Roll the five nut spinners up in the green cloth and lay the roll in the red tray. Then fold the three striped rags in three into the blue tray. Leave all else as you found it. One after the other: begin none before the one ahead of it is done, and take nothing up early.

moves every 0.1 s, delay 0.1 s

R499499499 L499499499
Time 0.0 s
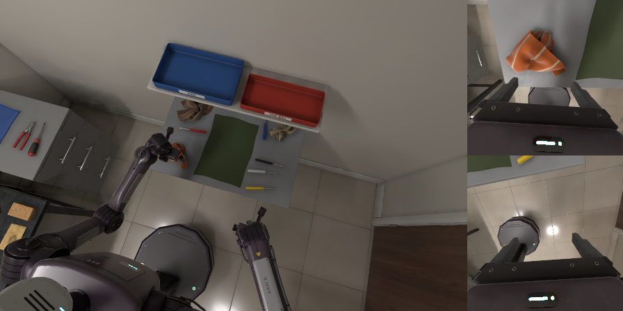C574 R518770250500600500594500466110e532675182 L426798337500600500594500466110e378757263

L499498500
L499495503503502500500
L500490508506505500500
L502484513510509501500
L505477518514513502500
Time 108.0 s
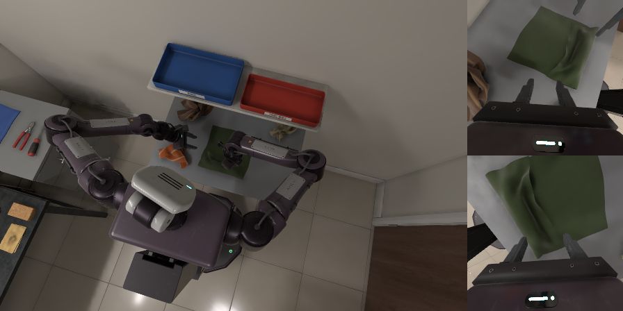C574 R501804335497599511563494577072e567709304 L455801359557582505509500400046e355703334

R515501514509514506495 L512504512500484500500
R515501513509513506495 L512503512501484500500
R515501514508513506495 L511503512501484500500e512506509
R515501514508513506495 L511504511500485500500e513506510
R515501515509513506495 L511503512500484500500e514507510
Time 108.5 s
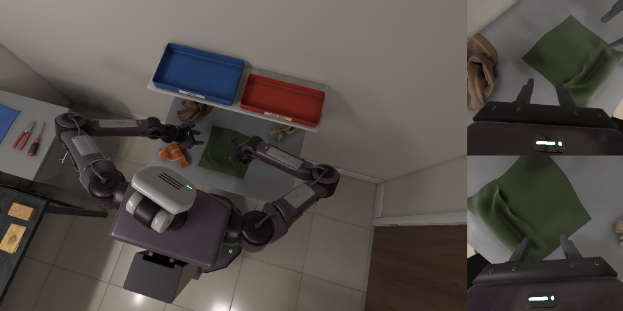C574 R509805343491596527582491557060e577711292 L461803366553582522538500408046e360706338

R514501514509513506495 L510503511500484500500
R515501514508513506495 L511503511501484500500
R515501514508513507495 L511504512501484500500
R515501515509514506495 L513506514500484500500
R515502515509514506496 L516508516500486500500
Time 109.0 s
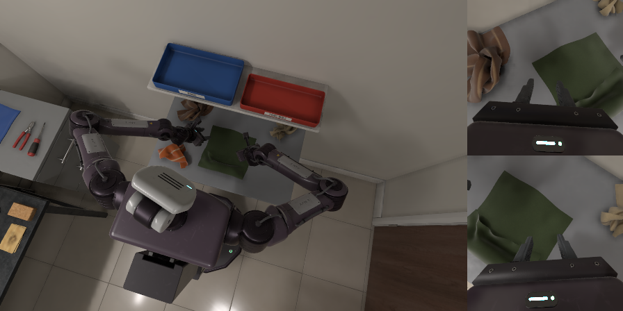C574 R518806352490589545594494533047e582713281 L467806373544582537565500424046e367711342

R515505519508512506500 L516511514500490500500
R513509522507510505500 L515512513500494500500e525510509
R508512521505507503500 L514511512500497500500e523507508
R503513518 L513510511
R500513516501501501500 L512511509
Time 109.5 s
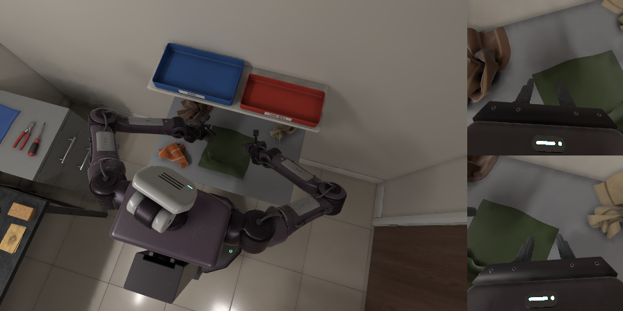C574 R524811363492582556599500515046e582716278 L476812381538582542575500434046e380717347

R500513515 L511511508
R500513511e491505514 L509510506
R499511507 L505510504
R499508503 L502509501
R500507499 L500506499
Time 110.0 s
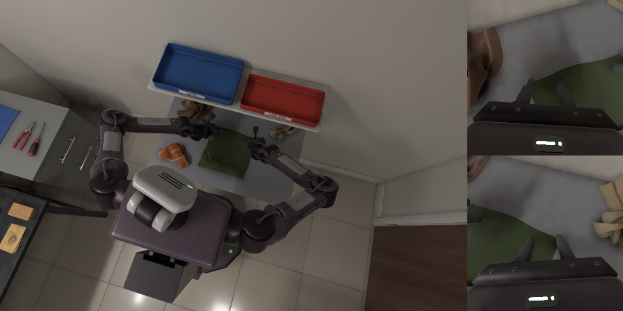C574 R524818370492582557599500514046e578720284 L481819385538582542575500433046e387721348

R499504499 L499503499
R499501499
hold
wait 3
R499498500
hold
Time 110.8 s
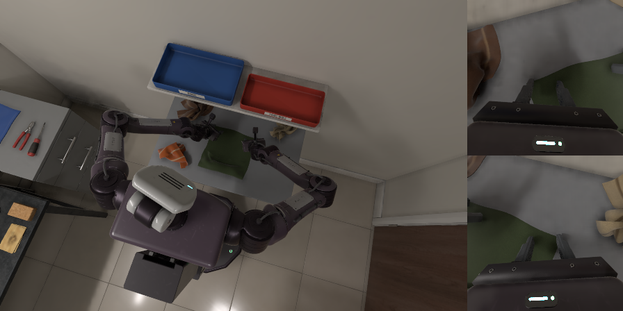C574 R524820369492582557599500514046e577721284 L481820385538582542575500433046e388723348

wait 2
R499500499
R499501499 L500500499
R499502499 L500501499
L500501499
R500501499 L499501499
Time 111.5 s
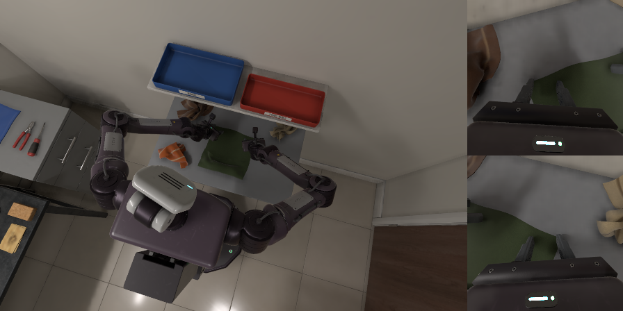C574 R524820370492582557599500514046e577721285 L481820385538582543575500433046e388723348

R500502499 L499502499
R500502499
hold
hold
R500503499
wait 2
R500502499499500500493 L499503499500500500493
hold
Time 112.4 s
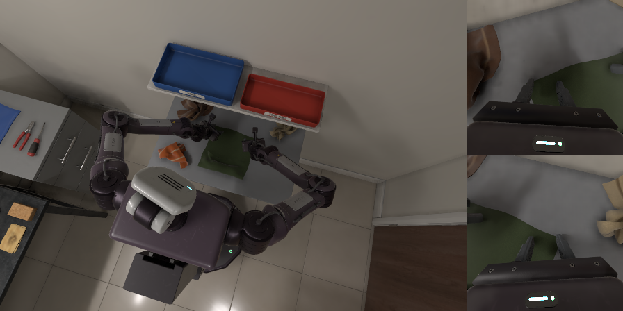C574 R524820370492582557599500514046e577722285 L481820385539582543575500433046e388723348

L499502499
R500502499500500500504
L499503499499500501493
R500503499500500500493
L499502499499500500493
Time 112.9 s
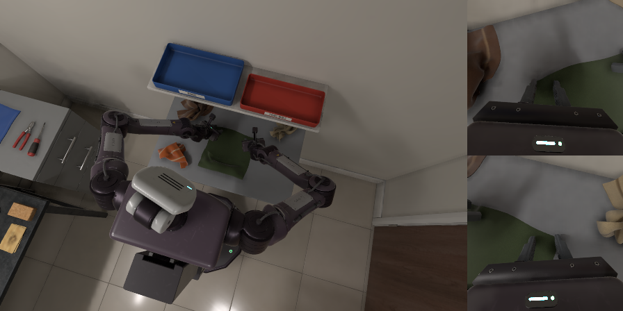C574 R524820370492582557599500514039e577722285 L481820385538582543575500433033e389723348

hold
R500502499499500500504 L499503499500500500493
hold
R500502498499500500493 L499503499500500501493
hold
